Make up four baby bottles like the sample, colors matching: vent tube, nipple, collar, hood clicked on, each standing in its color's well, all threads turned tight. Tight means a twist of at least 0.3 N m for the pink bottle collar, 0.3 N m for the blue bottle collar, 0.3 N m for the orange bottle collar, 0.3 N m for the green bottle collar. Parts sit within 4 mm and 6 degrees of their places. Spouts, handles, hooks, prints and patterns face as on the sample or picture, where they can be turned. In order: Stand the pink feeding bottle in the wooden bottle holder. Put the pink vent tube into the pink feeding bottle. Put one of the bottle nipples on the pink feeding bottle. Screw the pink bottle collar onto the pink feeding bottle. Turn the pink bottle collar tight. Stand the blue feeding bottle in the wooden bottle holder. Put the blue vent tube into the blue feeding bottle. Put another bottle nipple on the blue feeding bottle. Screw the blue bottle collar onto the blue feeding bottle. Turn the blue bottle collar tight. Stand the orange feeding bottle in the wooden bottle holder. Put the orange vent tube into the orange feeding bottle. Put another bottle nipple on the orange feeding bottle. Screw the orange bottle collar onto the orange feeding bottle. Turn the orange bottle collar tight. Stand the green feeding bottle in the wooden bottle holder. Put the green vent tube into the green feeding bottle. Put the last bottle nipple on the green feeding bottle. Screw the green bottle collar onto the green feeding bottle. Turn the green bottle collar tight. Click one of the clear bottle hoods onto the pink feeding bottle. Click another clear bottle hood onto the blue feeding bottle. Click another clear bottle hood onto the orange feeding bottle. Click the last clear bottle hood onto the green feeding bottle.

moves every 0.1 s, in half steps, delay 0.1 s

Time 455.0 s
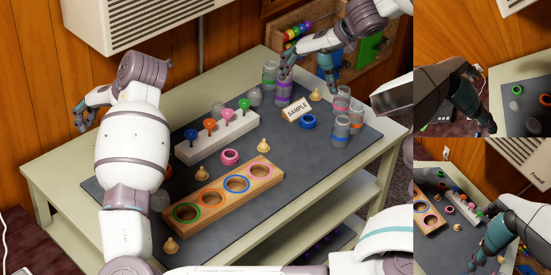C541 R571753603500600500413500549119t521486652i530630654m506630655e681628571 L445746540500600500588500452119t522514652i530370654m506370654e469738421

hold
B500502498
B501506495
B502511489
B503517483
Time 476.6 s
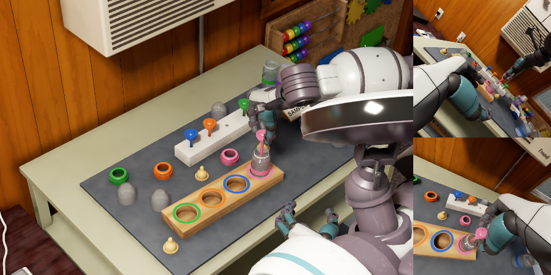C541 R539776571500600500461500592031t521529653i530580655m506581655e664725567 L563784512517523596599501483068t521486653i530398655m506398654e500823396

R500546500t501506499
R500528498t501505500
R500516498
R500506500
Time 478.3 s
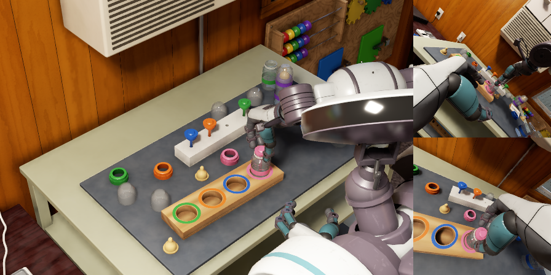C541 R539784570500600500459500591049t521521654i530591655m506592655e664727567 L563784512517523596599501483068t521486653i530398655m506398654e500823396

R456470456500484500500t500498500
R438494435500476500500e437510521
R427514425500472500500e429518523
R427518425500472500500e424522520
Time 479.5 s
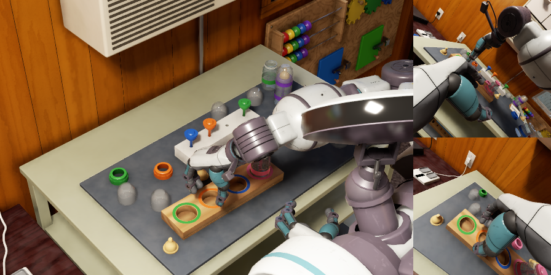C541 R500790530500600500419500559055t521519654i530595655m506595655e618739574 L563784512516523596599501483068t521486653i530398655m506398654e500823396

R429524425498472500500e419524492
R432524428498472500500e420522488
R440520435498476502500e432520488
R450516447500480502500e442514487
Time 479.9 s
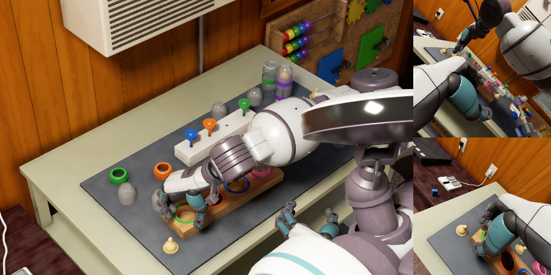C541 R486795515501600500409500542055t521519654i530595655m506595655e601744572 L563784512516523596599501483068t521486653i530398655m506398654e500823396

R471510469
R489504488
R500500500
hold
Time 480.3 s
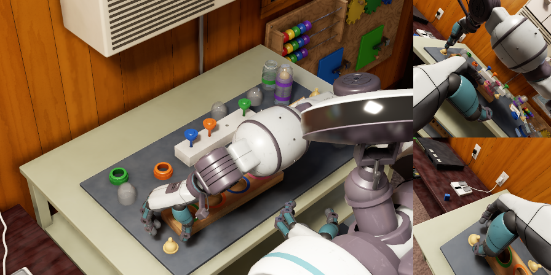C541 R480797509500600500407500536055t521519654i530595655m506595655e596745570 L563784512517523596599501483068t521486653i530398655m506398654e500823396

hold
hold
R502522502t500506500i499496500m500496500
R503544505t500508500i499494500m500495500
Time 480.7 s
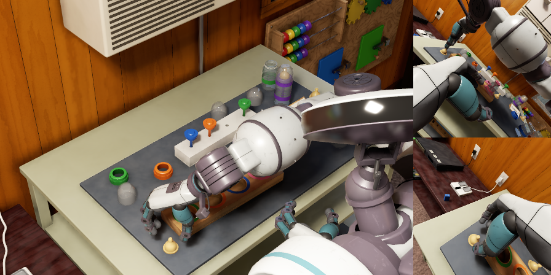C541 R480797509500600500407500536055t521520654i530595655m506595655e597746570 L563784512517523596599501483068t521486653i530398655m506398654e500823396

R503558504i500494500m500495500
R500552502t500506500i500494500m500495500e507522494
R500538500t500506500i500494500m500495500
R500520500t500506500i500494500m500495500
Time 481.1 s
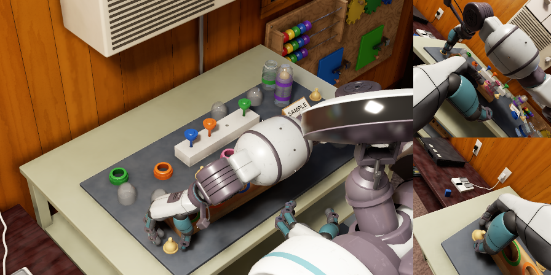C541 R481809510500600500407500536037t521529654i530586655m506588655e599751569 L563784512517523596599501483068t521486653i530398655m506398654e500823396

Rt500506500i500494500m500495500
Rt500506500i500494500m500495500
Rt500507499i500493500m500495500
Rt500508499i500493500m500495500
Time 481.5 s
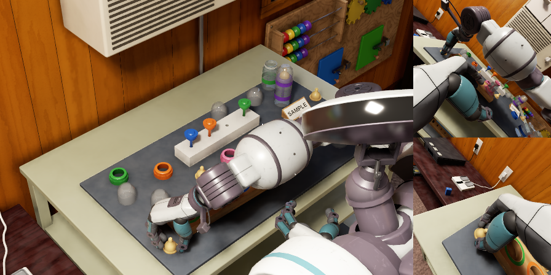C541 R481809510500600500407500536027t521533654i530580655m506582655e599751569 L563784512517523596599501483068t521486653i530398655m506398654e500823396

Rt500509499i500493500m500495500
R500498502t500503499i500499499m500495500
R500474502500504500500m500498500
R501444504500508500500t501508498i500493498m500499499
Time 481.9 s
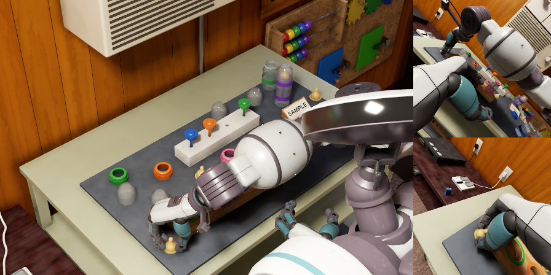C541 R481809510500600500407500536022t521534654i530577655m506578655e599750569 L563784512517523596599501483068t521486653i530398655m506398654e500823396

R508414509500512500500t501510498e495458513
R518404519500516500500t501508499m500498499e501448516
R534408534500518500500e524448519
R547424549500518500500t501508498e547456519
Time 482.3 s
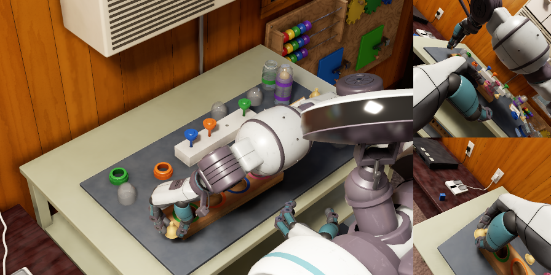C541 R483791513499600500411499545021t521535654i530576655m506578655e600741572 L563784512517523596599501483068t521486653i530398655m506398654e500823396

R560444563500518498500e569462516
R568464572500518498500e586470513
R571478575500518500500e598474508
R573490577500518498500e601480504
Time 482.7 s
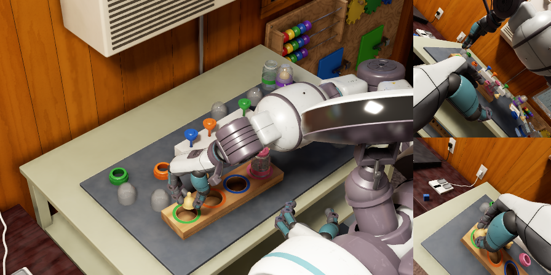C541 R496781526499600500417499556021t521535654i530576655m506578655e617735575 L563784512517523596598501483068t521486653i530398655m506398654e500823396

R573492577502518498500e600480500
R573492577502518500500e599478494
R575492576500518500500e600480488
R575492576500518498500e595478484
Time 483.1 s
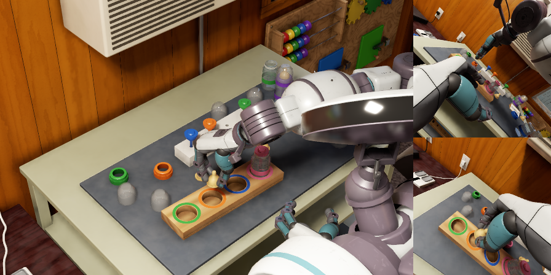C541 R511779542499600500425499566021t521535654i530576655m506578655e638731574 L563784512517523596598500483068t521486653i530398655m506398654e500823396

R575492578500518498500e592474481
R573492577502518500500e589474477
R573492577502518500500e586476474
R573492575500518498500e582476473
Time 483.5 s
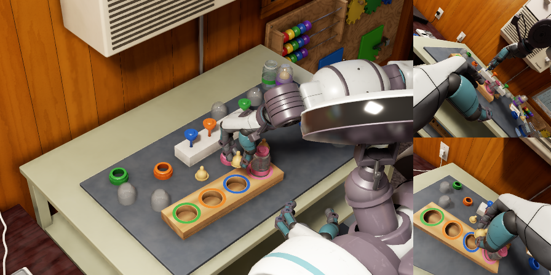C541 R527777558499600500434499576021t521535654i530576655m506578655e658726569 L563784512517523596598501483068t521486653i530398655m506398654e499823396

R565494568500516498500e572478475
R553494556502514500500
R529496533
hold
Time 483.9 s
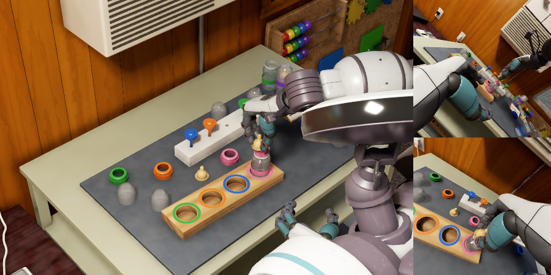C541 R539776571499600500443499582021t521535654i530576655m506578655e669722565 L563784512517523596598501483068t521486653i530398655m506398654e500823396

R500500500
hold
R500502500
R500514500
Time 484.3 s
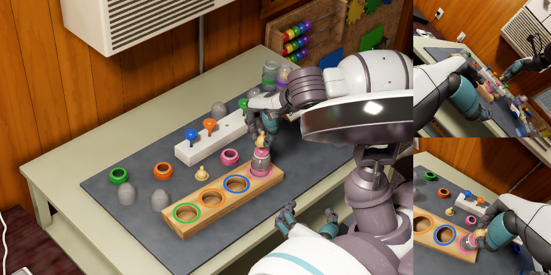C541 R539776571500600501443499582021t521535654i530576655m506578655e669722565 L563784512517523596599501483068t521486653i530398655m506398654e500823396

R498526500
R498528500
R500522500
R500514498
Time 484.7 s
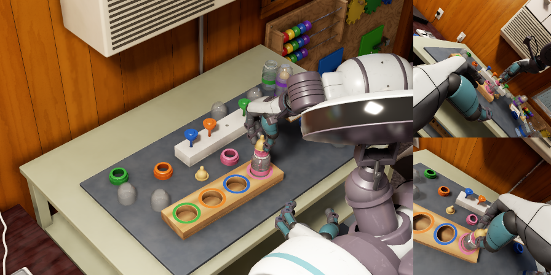C541 R539780571500600501443499582021t521535654i530576655m506578655e669724565 L563784512517523596599501483068t521486653i530398655m506398654e500823396

R500510498m500497498
R500504500
hold
hold
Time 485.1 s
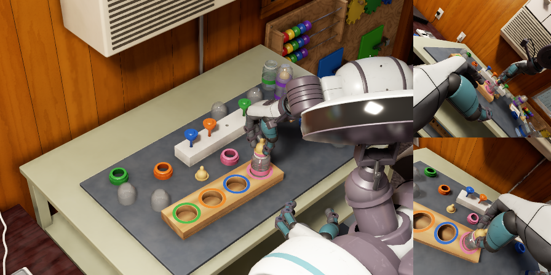C541 R539782571500600501443499582021t521535654i530576655m505578654e669724565 L563784512517523596599501483068t521486653i530398655m506398654e500823396

R500500500498500500500
hold
hold
Rt501506499i500495499m500498499
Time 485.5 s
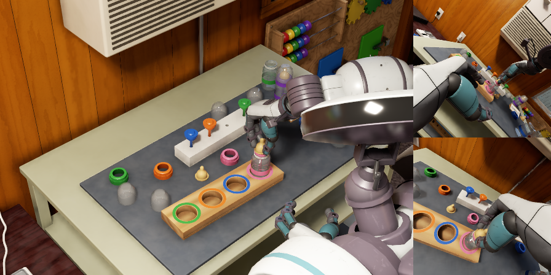C541 R539782571500600500443500582021t521535654i530576655m505578654e669724565 L563784512517523596599501483068t521486653i530398655m506398654e500823396

R500502500500498500500t500502500i500498500m500499500
Rt500499500i500501500m500501500
hold
Ri500501500m500502500
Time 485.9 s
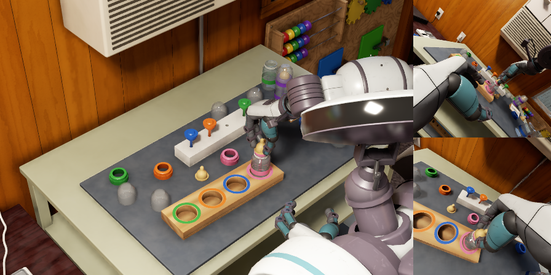C541 R539782571500600500442500582023t520533654i530577656m505578654e669724565 L563784512517523596599501483068t521486653i530398655m506398654e500823396

R500500500t500499500i500501500
Rt500497500i500503500m500503500
R500496500t501494499i500509499m500506500
R500472500500498500500t501492499i500512499m500509500
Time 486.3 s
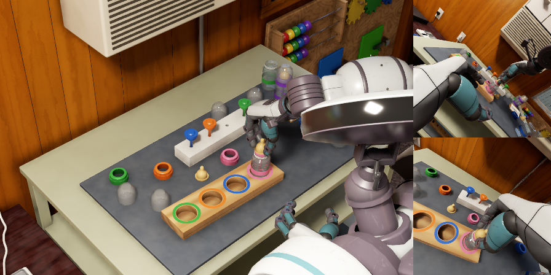C541 R539782571500600500442500582030t521531654i530580655m505582654e669724565 L563784512517523596599501483068t521486653i530398655m506398654e500823396

R498448500500494500500t501491499i499512499m500511500
R495442505500480500500t500491500i499511500m500511500
R491452508500468500500t500490500i500510500m500511500
R485464517500464500500t500490500i500510500m500511500e514478497
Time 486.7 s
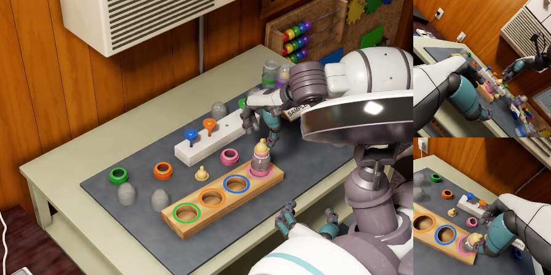C541 R538772572500600500432500574056t521519653i530596655m505596654e671721564 L563784512517523596599501483068t521486653i530398655m506398654e500823396

R479472525500462500500t500492500i500508500
R474484530500462500500t500496500
R470494531498462500500t500499500
R468504533498464502500
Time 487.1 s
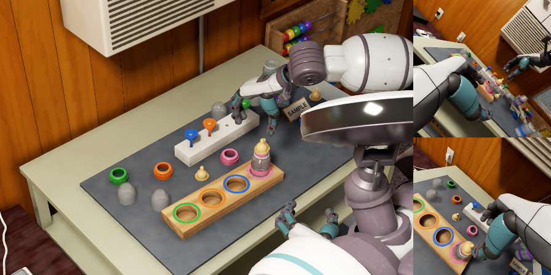C541 R533768577501600500415501553070t521512653i530603655m505603654e670719565 L563784512517523596599501483068t521486653i530398655m506398654e500824396

R468508533500464502500
R472514532500462502500
R472518530500462502500
R475526528500462500500
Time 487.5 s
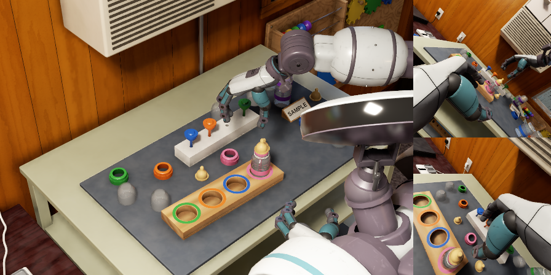C541 R527770584500600500404500528070t521512653i530603655m505603654e665721567 L563784512517523596599501483068t521486653i530398655m506398654e500824396

R478532523500464500500
R482536520500464500500e469510510
R483540518500462502500
R486542513500462502500
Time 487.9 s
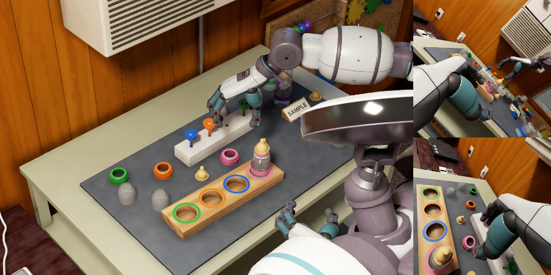C541 R523777588500600500400500501070t521512653i530603655m505603654e659724569 L563784512517523596599501483068t521486653i530398655m506398654e500823396

R490546510500462500500
R493544508500462500500
R495546505500462500500
R497546505500464500500
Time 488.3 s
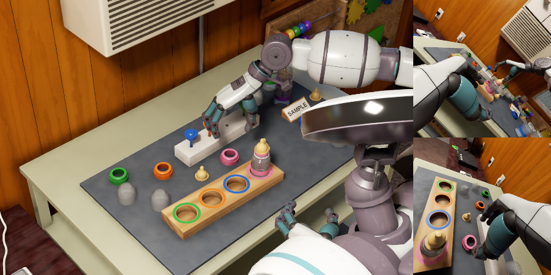C541 R521787590500600499403500474070t521512653i530603655m505603654e653729571 L563784512517523596599501483068t521486653i530398655m506398654e500823396

R498546502500464500500e467520507
R498546502500462500500e463516508
R498544500500462500500e462520506
R500540500500468498500
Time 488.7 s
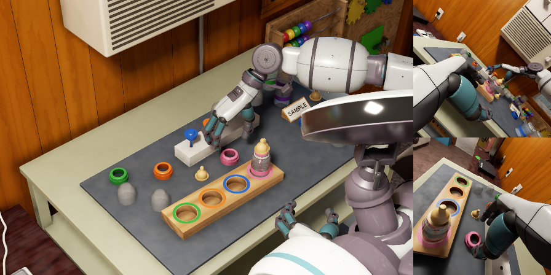C541 R521796590500600499414499449070t521512653i530603655m505603654e645733572 L563784512517523596599501483068t521486653i530398655m506398654e500823396

R502534500502474498500
R500518500502484500500
R500506500
hold
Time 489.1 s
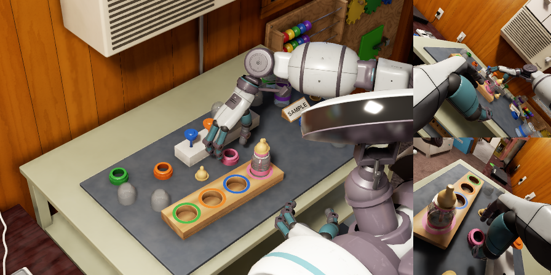C541 R521801590500600500421500438070t521512653i530603655m505603654e642736572 L563784512517523596599501483068t521486653i530398655m506398654e500823396

hold
R500522500t500503500i500498500m501498500
R500544500t500506500i500495500m501495500
R500548500m500495500
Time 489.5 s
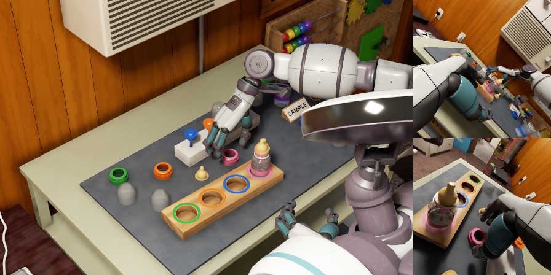C541 R521805590501600500421500439066t521515653i530601655m506601654e641738572 L563784512517523596599501483068t521486653i530398655m506398654e500823396

R500530500t500505500i500495500m500495500
R500514500500500500500t500504500i500495500m500495500
Rt500504500i500495500m500495500
Rt500504500i500495500m500495500
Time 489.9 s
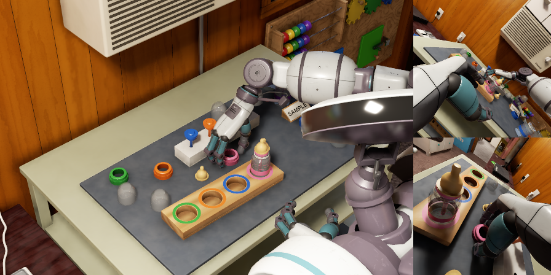C541 R521809590501600500421500438054t521520653i530595655m506595654e641740571 L563784512517523596599501483068t521486653i530398655m506398654e500823396

Rt500504500i500495500m500495500
R500496500t500504500i500494500m500495500 L497502505
R502468500t500504500i500494500m500495500e507484503 L486508523500498500500
R504434497t500499500i500499500m500501500e511468506 L473512546500496500500
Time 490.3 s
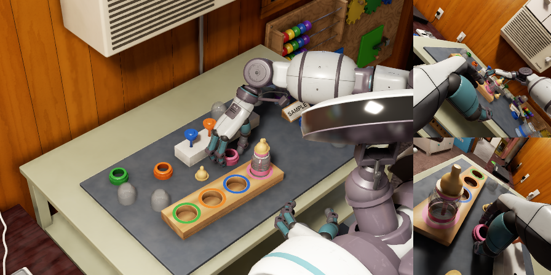C541 R521807590501600500421500439047t521522653i530590655m506589654e641739571 L562784514516523596599501483068t521486653i530398655m506398654e499823397

R510404490t500504500i500498500m500500499e521458504 L460518565500494500500e484492532
R521394481t501506499i500498499e529458502 L454522575500494500500e485490536
R531390473i500496499m500498500e540458498 L451522580500492500500e485488538
R538400466498494498500e538462496 L451522580498492500500e490490539
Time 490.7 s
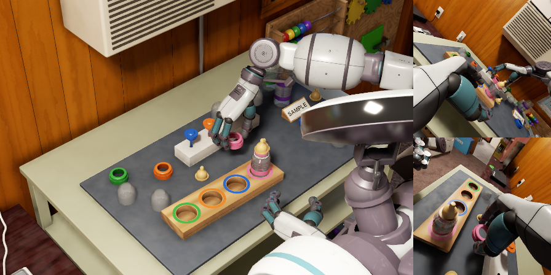C541 R525786587501600500421501439046t521523653i530590655m506590654e648730572 L552789529512522597599501488068t521486653i530398655m506398654e496821404

R534424468498460498500t500505500e501476504 L449522580498492500500e490488541
R526450476498424498500m500498500e454492514 L452526582498492500500e492490540
R515468483498404498500e424500520 L454526585500492498500e499490545
R513474485500400498500e414498520 L459524586500494498500e504490548
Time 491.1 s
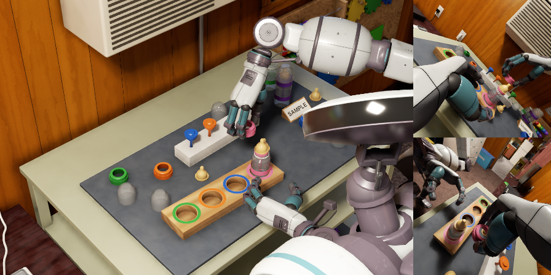C541 R531774581500600500454500411046t521523653i530590655m506589655e643727574 L542793546507523597600500493068t521486653i530398655m506398654e495819412

R517474482500398498500e416494517 L474522589500494500500e511490555
R517472482500400498500e421490514 L487520586e521490561
R515478485499414496500e435490509 L497516572498496500500e521492551
R512484487499428496500e448490507 L499514553e516494538
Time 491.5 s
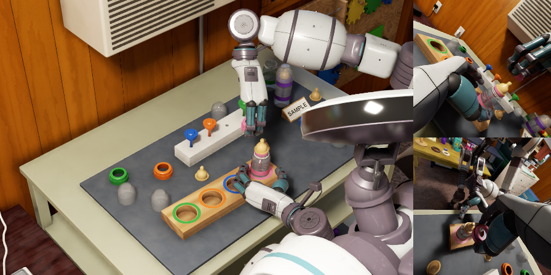C541 R535768578500600501520501402046t521523653i530590655m506589655e629725576 L538798563503523597600500497068t521486653i530398655m506398654e497817424

R510486488500434498500e463460508 L503510542e512494530
R511488485500434498500e469420508 L501506526500500500500
R513488485502432498500e479394506 L502500510
R515490483502430498500e480396502
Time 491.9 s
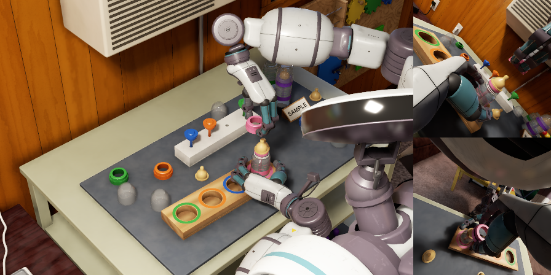C541 R537766576500600501563500422046t521523653i530590655m506589655e623711577 L538799569503523597600500497068t521486653i530398655m506398654e499816428

R515502483502420498500e473404497
R514514487500410498500e476420495 Le498496500
R510524490500412498500e478436494 Le498502500
R505528493500426498500e482446493
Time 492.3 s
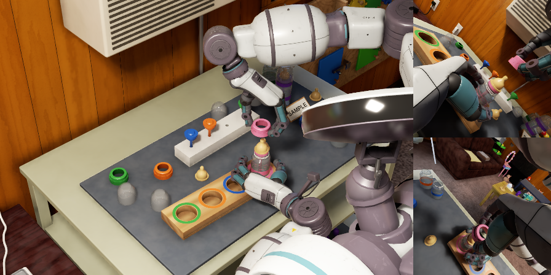C541 R541769572501600501598499478046t521523653i530590655m506589655e619695577 L538799569503523597600500497068t521486653i530398655m506398654e499816428

R500512498500454500500e484452493
R500506498500482500500
hold
hold
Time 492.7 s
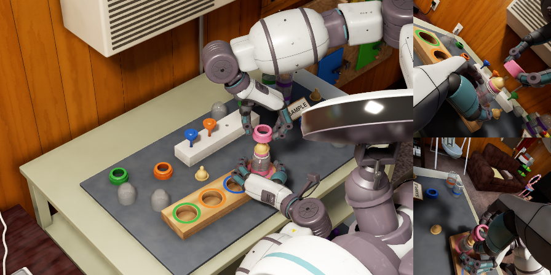C541 R541770572501600501600499492046t521523653i530590655m506589655e617689576 L538799569503523597600500497068t521486653i530398655m506398654e499816428

R498522500e494496499 L498500502t500498500i500501500m500501500
R498542500t501513498i500492499m500495499e481490498 Lt500495500i500505500m500505500
R498552500t502524495i500485497m500492498e482500500 L498500502t500495500
R498548500t503534491i500478494m500489496e490510502 Lt500496500i500505500m500505500
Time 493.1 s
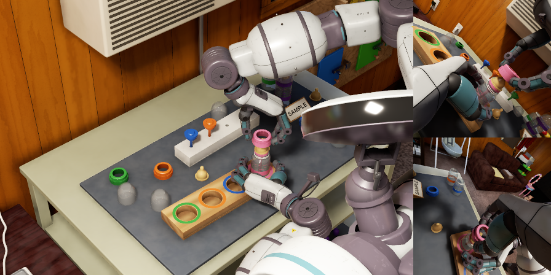C541 R540777573501600501600499492044t521524653i530589655m506589655e614688576 L538799569503523597600500497060t522483653i530402655m506401654e499816428

R502542500 Lt500496500i500505500m500505500
R502530500t503534491i499477494m501487496 Lt500496500i500505500m500505500
R500522500 Lt500496500i500505500m500505500
R500518500 Lt500496500i500505500m500505500
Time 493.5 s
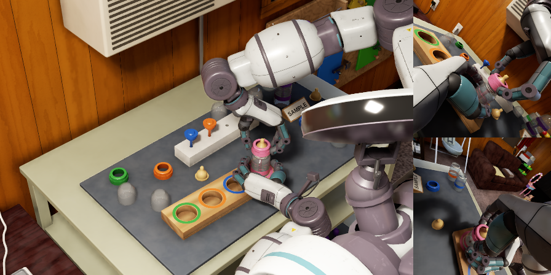C541 R540784572501600501600499492043t521524653i530588654m506588654e613691576 L538799569503523597600500497050t522478653i530408655m506407654e499816428

R500510500 Lt500496500i500502500m500505500
Lt500500499m500501500
Lt501488498i500509498m500503499
Lt502476495i500517496m500507497
R498502500500504500500 Lt503467492i500522495m500511497
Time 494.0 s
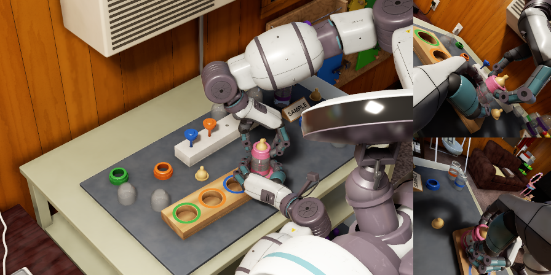C541 R541785572501600501600499492043t521525653i530588655m506588654e613692576 L538799569503523597600500497046t522476653i530409655m506409655e499816428

R498502500500528500500 Lt503469492i500521495
R500504500500556500500e504510501 Lt503468492i500523495m500512497
R502504502500580500500 Li499523494
R502504502500596500500e533516503
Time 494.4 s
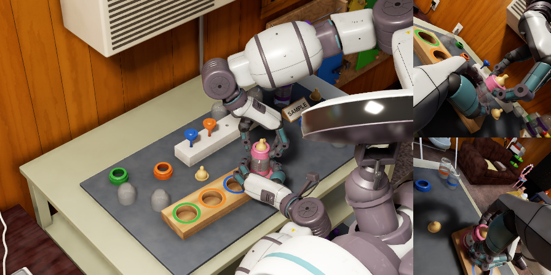C541 R541785572501600501594499466043t521525653i530588655m506588654e615694577 L538799569503523597600500497044t522475653i530410655m506410655e499816428

R502504502500604502500
R502504502500606502500e562514502
R502504500498606500500
R502504500498606500500e587510494
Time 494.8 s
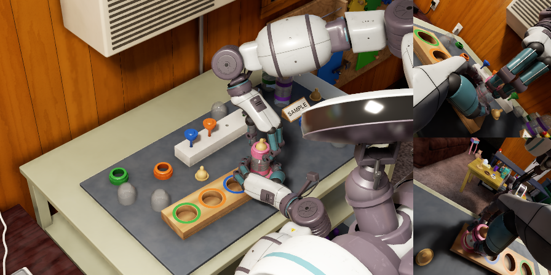C541 R541785572502600501548500412043t521525653i530588655m506588654e626697577 L538799569503523597600500497044t521475653i529410655m506410655e499816428

R502504502500606502500
R502502500500606502500e605510484
R502504500498606502500e608508478
R500504502501606504500
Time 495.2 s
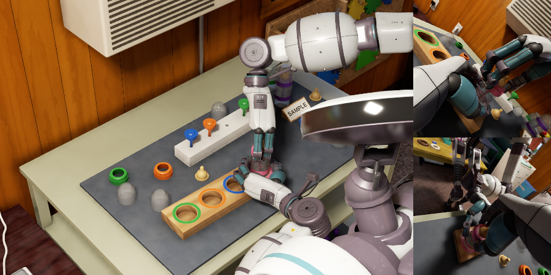C541 R541785571503600500476501403043t521525653i530588655m506588654e646698574 L538799569503523597600500497044t521475653i529410655m506410655e499815428

R500504502501604504500e605502466 Le502500498
R502504500500600502500
R500502500500588502500
R500502502501576504500e561492471
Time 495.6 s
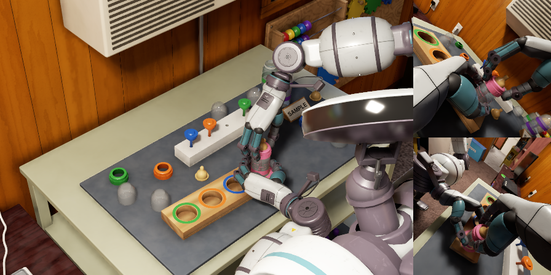C541 R541786571502600499414502449043t521525653i530588655m506588654e664698567 L538799569503523597600500497044t521475653i529410655m506410654e499815428

R500502502501568504500
R500502502500564502500
R500502502500560502500e534512485
R500502500500558502500e532528487 Le499494496
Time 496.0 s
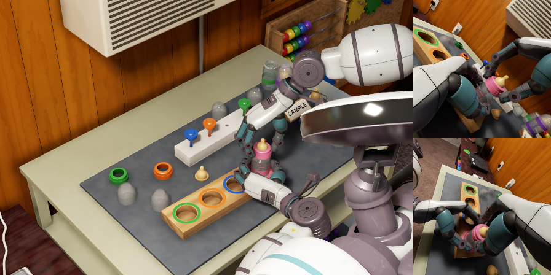C541 R540786571501600499401501487043t521525653i530588655m506588654e672697564 L538799569503523597600500497044t521475653i529410655m506410654e499816428

R500504500502560502500e527538490
R500506500502562500500e519544492 Le500508502
R498502502502562502500e510542498 Le500500502
R498502502500564502500
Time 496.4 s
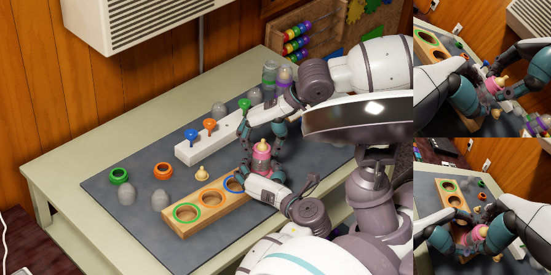C541 R540786570500600499405501530043t522525653i530588655m506588654e676705562 L538799569503523597600500497044t521475653i529410655m506410654e499816428

R498502502500568502500
R498502502502574500500
R496502503502578500500
R496502501502588500500
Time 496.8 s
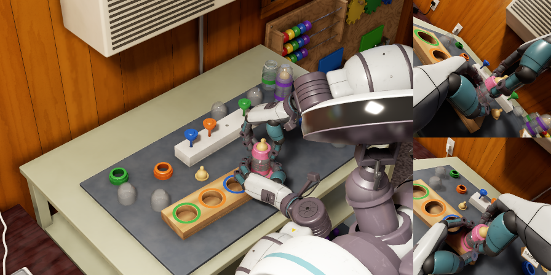C541 R540786571499600499430500572043t522524653i530588655m506588654e669707565 L538799569503523597600500497044t521475653i529410655m506410654e499816428

R498502502502598500500
R498502502502604498500e381496545
R496502503502606498500e366484542
R496502501501604496500
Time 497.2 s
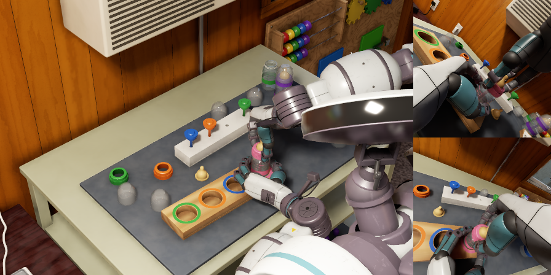C541 R540786572498600499493500600043t521524653i530588655m506588654e648707573 L538799569503523597600500497044t521475653i529410655m506410654e499816428

R498502500499604496500e379502525
R500504500499604496500e385480518
R500504500499602496500e392442510
R498502500499590494500e405422503
